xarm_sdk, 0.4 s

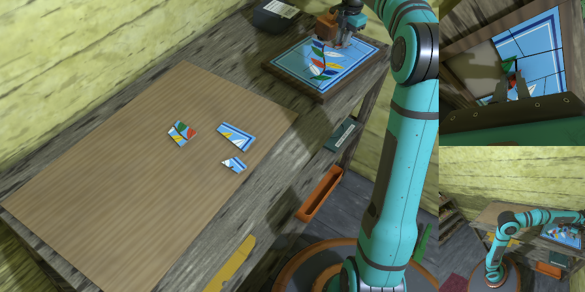R 598 -561 41, 0 0 -100, -99 16 0, 18. Camera 51 563 856, 47 -46 -76, -70 -72 0
arm.set_servo_cartesian([597.6, -560.9, 41.3, -180.0, 0.1, -99.3])
arm.set_gripper_position(139)

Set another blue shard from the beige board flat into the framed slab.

arm.set_servo_cartesian([594.2, -561.0, 39.0, -179.9, 0.1, -99.3])
arm.set_gripper_position(101)
